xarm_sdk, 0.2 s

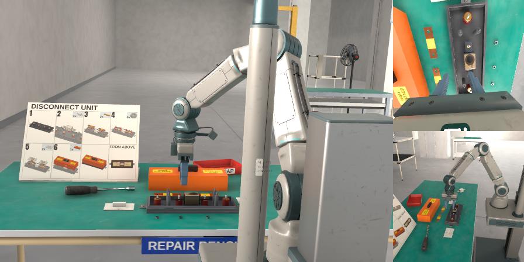R 471 236 934, 0 0 -100, -100 2 0, 46. Base. Camera -860 358 1339, 98 -12 -18, -11 -99 4
arm.set_servo_cartesian([471.5, 235.7, 933.7, -179.9, 0.3, -91.3])
arm.set_gripper_position(355)
base.move(0.0, 0.0, 0.0)

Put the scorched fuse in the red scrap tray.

arm.set_servo_cartesian([444.3, 215.3, 933.6, -180.2, 0.2, -91.3])
base.move(0.1, 0.0, 0.0)
